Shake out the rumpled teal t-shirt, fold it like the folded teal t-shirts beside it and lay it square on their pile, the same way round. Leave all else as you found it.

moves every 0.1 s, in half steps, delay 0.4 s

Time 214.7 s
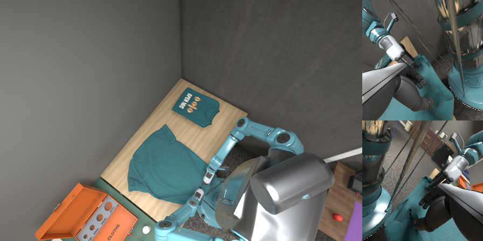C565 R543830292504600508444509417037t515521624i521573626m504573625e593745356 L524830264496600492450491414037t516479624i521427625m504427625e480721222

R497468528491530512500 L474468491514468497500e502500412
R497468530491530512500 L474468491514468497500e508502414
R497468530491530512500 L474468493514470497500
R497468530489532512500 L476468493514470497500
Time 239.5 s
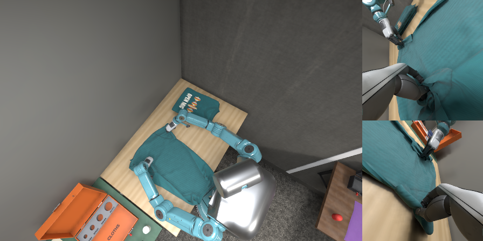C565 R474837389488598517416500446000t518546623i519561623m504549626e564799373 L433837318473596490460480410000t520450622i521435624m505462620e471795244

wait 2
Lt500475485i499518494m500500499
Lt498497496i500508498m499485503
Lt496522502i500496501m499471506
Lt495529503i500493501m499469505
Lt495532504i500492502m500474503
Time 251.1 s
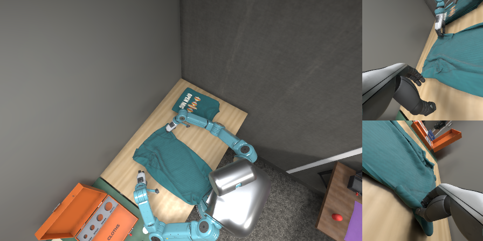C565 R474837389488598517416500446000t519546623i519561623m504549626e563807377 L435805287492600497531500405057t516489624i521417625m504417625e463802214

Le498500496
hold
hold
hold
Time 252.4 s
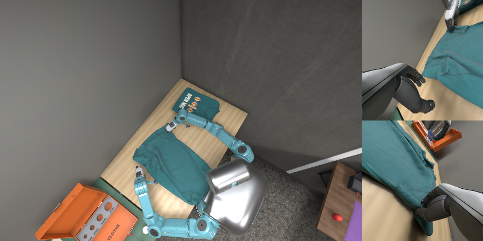C565 R474837389488598517416500446000t519546623i519561623m504549626e562813380 L428812298494600497546500411051t516485624i521420625m504418625e459807222

L457522570504472498500t500501500
L457520570504472498500
L457520572504472498500
L461518566502474498500
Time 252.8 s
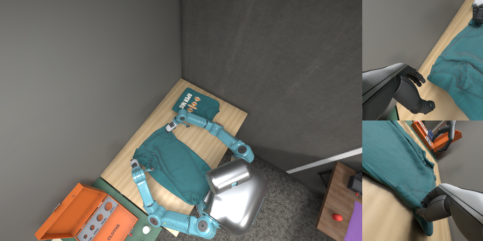C565 R474837389488598517416500446000t519546623i519561623m504549626e562813380 L418817315498600498564500423052t515486624i521420625m504419625e460804240

L476512541502482500500
L491504516
hold
hold
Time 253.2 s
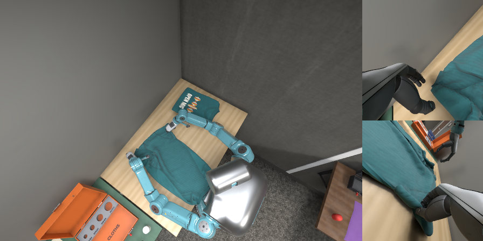C565 R474837389488598517416500446000t519546623i519561623m504549626e562813380 L410821328500600500577499436052t515486624i521420625m504419625e463799252

hold
L498518502t500502500i500498500m500498500
L494536504
L494544508
L494542508
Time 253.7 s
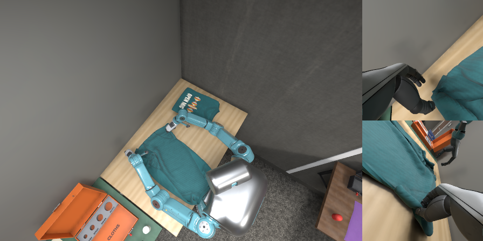C565 R474837389488598517416500446000t519546623i519561623m504549626e562813380 L408822332500600500580500440052t515486624i521420625m504419625e464795258

L494540506
L494538506
L496530504
L498522502
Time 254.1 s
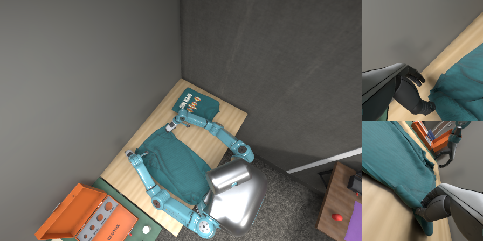C565 R474837389488598517416500446000t519546623i519561623m504549626e562813380 L407828332500600500580500440055t515488624i521418625m504418625e465797259

L500516500
L500516500
L500516500
L500514500
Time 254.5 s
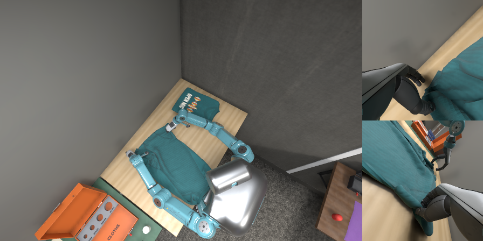C565 R474837389488598517416500446000t519546623i519561623m504549626e562813380 L406836334500600500580500440055t515488624i521418625m504418625e467799260

L500508500
hold
hold
Lt500494500i500505500m500505500
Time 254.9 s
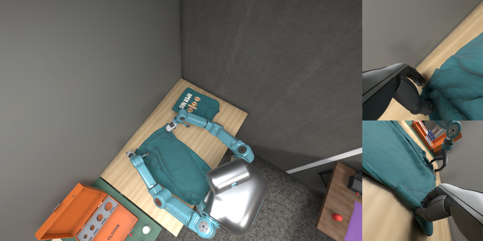C565 R474837389488598517416500446000t519546623i519561623m504549626e562813380 L406839334500600500580500440055t515488624i521418625m504418625e467800260

hold
Li500505500m500505500
Lt501495500i500505500m500505500
Li500505500m500505500
Lt501496500i500505500m500505500
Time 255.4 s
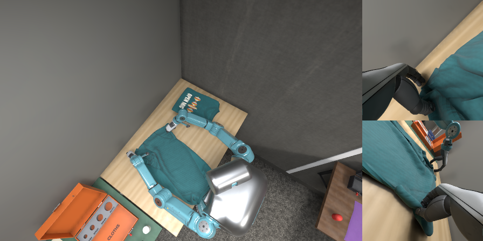C565 R474837389488598517416500446000t519546623i519561623m504549626e562813380 L406840334500600500580500440054t515488624i521419625m504419625e467800260

Lt501496500i500505500m500505500
Lt500495500i500505500m500505500
Li500505500m500505500
Lt500495500i500505500m500505500
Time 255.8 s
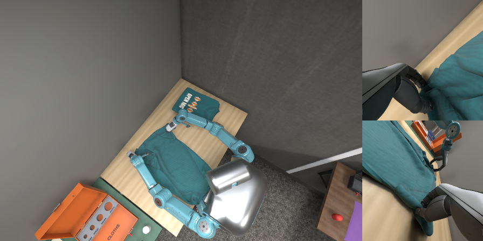C565 R474837389488598517416500446000t519546623i519561623m504549626e562813380 L406840334500600500580500440043t515484624i521426625m504426625e467800260

L498506500t501495500i500506500m500505500
Lt501495500i500506500m500505500
Lt501494500i500506500m500505500
Lt500494500i500506500m500506500
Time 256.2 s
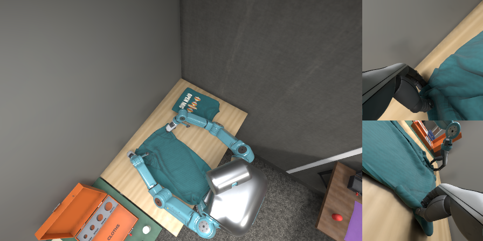C565 R474837389488598517416500446000t519546623i519561623m504549626e562813380 L406840334500600500580500440035t515482624i521432626m504432625e467800260

Lt500493500i500506500m500506500
Lt500493500i500506500m500506500
Lt500492500i500507500m500506500
Lt501492499i500507499m500506499
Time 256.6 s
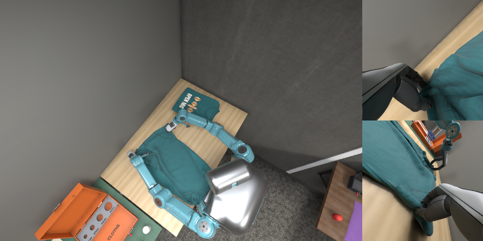C565 R474837389488598517416500446000t519546623i519561623m504549626e562813380 L406840334500600500580500440026t515480625i521439626m504438626e467800260

Lt501496499i500508498m500506499
Lm500506499
Lm500505500
Lt501489498i499505498m500502499
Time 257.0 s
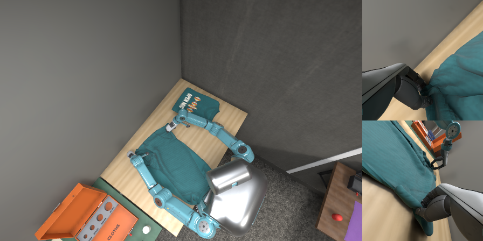C565 R474837389488598517416500446000t519546623i519561623m504549626e562813380 L406840334500600500580500440015t514475625i521445626m504444626e467800260

Lt503473492i498514494m501506496
Lt505460483i497523487m501511492
Lt506459480i497526485m501513492
Lt506459479i496527484m500514492
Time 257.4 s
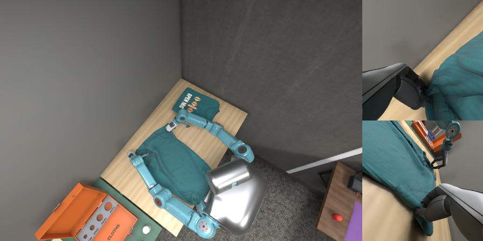C565 R474837389488598517416500446000t519546623i519561623m504549626e562813380 L406840334500600500580500440008t515474624i521451625m504450626e467800260

hold
Lt506459479m501514492
Lt506458479
Lm501515492
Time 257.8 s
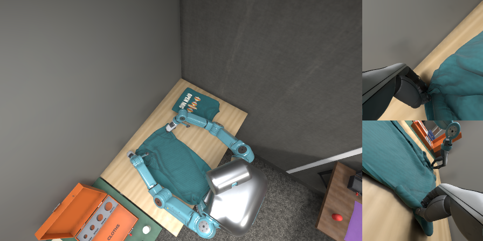C565 R474837389488598517416500446000t519546623i519561623m504549626e562813380 L406840334500600500580500440001t515468624i521453625m505452624e467800260

L500500498
L498494496t506458478
L498490496t506457478
L496486496
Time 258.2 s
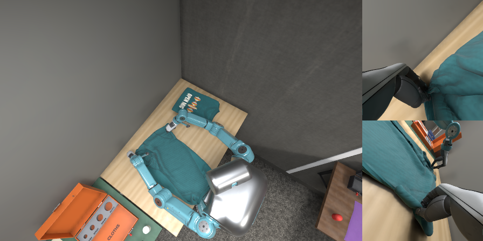C565 R474837389488598517416500446000t519546623i519561623m504549626e562813380 L406840334500600500580500440000t515468624i521452625m504453625e467800260

L493490486500498500500
L487494471500496500500
L486498463500494500500
L486500461500494500500
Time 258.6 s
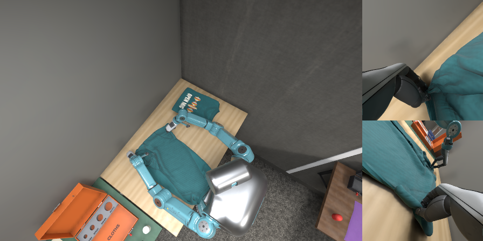C565 R474837389488598517416500446000t519546623i519561623m504549626e562813380 L406838333500600500580500440000t515467624i521452625m504454625e467800260

L486500463500494500500
L484500463500494500500
L484500463500494500500
L484498463500496500500
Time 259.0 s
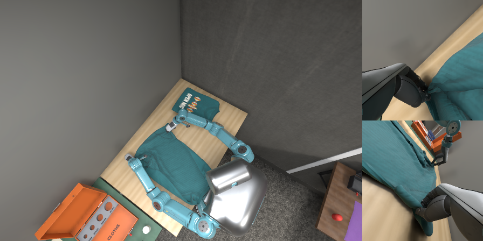C565 R474837389488598517416500446000t519546623i519561623m504549626e562813380 L403837327500600500582500443000t515467624i521452625m504453625e465801256

L489498473
L496502490498498500500
hold
hold
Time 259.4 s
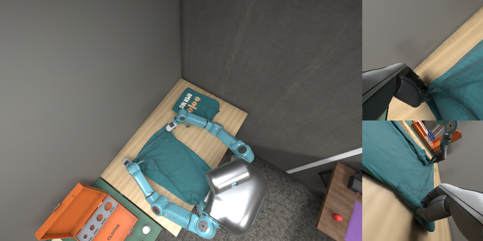C565 R474837389488598517416500446000t519546623i519561623m504549626e562813380 L399837318500600500585501447000t515467624i521452625m504453625e463804248

Rt502535478
hold
hold
Rt502535478i501480491
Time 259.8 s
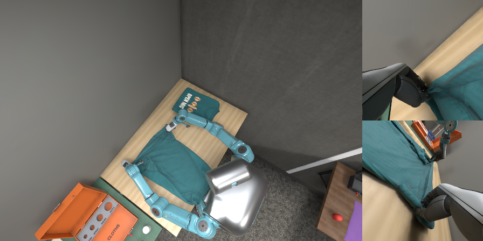C565 R474837389488598517416500446000t519546623i519561623m504547625e562813380 L399837317500600500585500447000t515467624i521452625m504453625e463804248

hold
R498496498500498500500
R493478488502490500500
R487458475502482500500m501492495
R483450469502480500500m500497499
R483452469502480500500t502531480
R484462467502480502500
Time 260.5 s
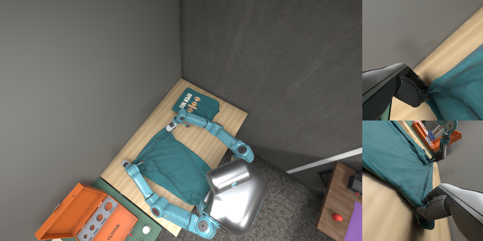C565 R473836389488598517417500444000t520550622i518563624m505539620e562813380 L399837317500600500585500447000t515467624i521452625m504453625e463804248

R482470467502482502500
R482476467502482502500
R482476467502482502500
R482476465502482502500
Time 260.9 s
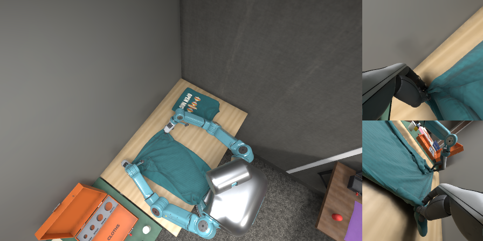C565 R470826382485597517426500433000t519551622i518564624m505534618e557807379 L399837317500600500585500447000t515467624i521452625m504453625e463804248

R484478465502484502500
R482484465500484502500
R480492465500482502500
R480496463502482504500
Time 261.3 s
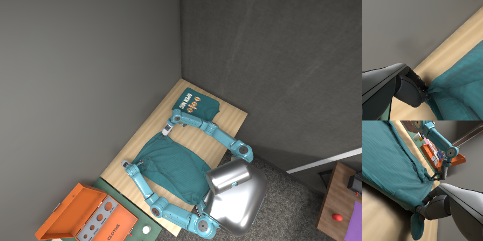C565 R465820374481597516437501422000t519551622i518564624m505534618e550803377 L399837317500600500585500447000t515467624i521452625m504453625e463804248

R480496463502484504500
R480496463502484502500
R480496463502482502500
R480502463506484502500
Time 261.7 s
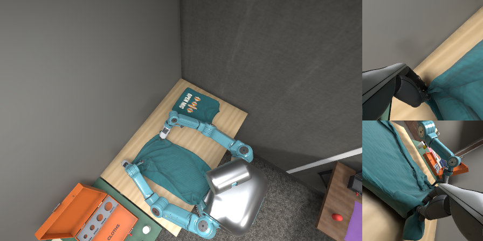C565 R462818367478596514446500416000t519551622i518565624m505534618e546801374 L399837317500600500585500447000t515467624i521452625m504453625e463804248

R480510461508486500500
R480514461510486498500
R480512463510486498500
R480512463510486500500
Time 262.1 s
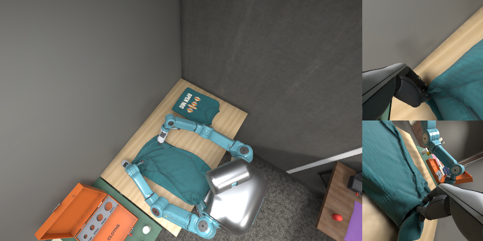C565 R457817358474595514458501409000t520551622i518565624m505534618e540798369 L399837317500600500585500447000t515467624i521452625m504453625e463804248

R480514461510486500500
R480524461512486499500
R480532459512486499500
R480538459514486499500e481492473
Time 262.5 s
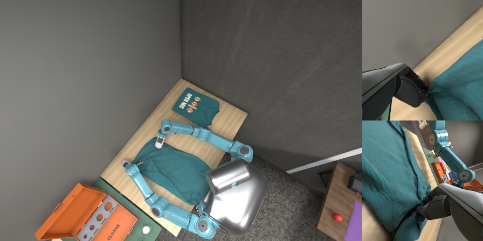C565 R453820351473595517467508406000t520551622i518565624m505534618e537797365 L399837317500600500585500447000t515467624i521452625m504453625e463804248

R480538461514486501500e483486477
R485536471512490501500e489490483
R491534480510494498500e491492486
R491534486508494498500e491494488
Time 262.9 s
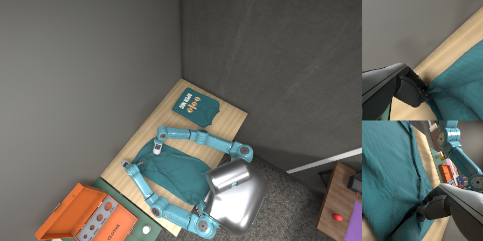C565 R449825343472593523477516404000t520551621i518565624m505534618e532796359 L399837317500600500585500447000t515467624i521452625m504453625e463804248

R491532486508494498500e493494486
R496520490e496496492
Re500498498 L500498500502500500500
hold
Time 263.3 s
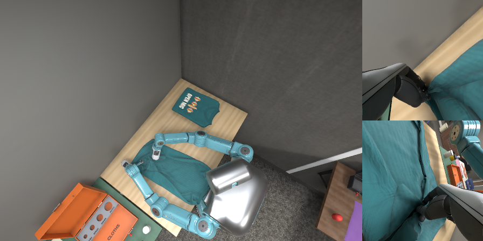C565 R446833337470591529483525405000t520551621i518565624m505534618e530793355 L399837317500600500585500447000t515467624i521452625m504453625e463804248

hold
hold
hold
hold
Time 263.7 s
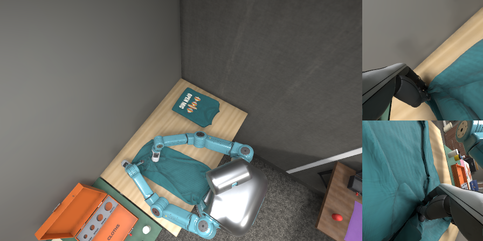C565 R445836336470590531486528405000t520551621i518565624m505534618e529792353 L399837317500600500585500447000t515467624i521452625m504453625e463804248

R496506498
R496512494
hold
hold
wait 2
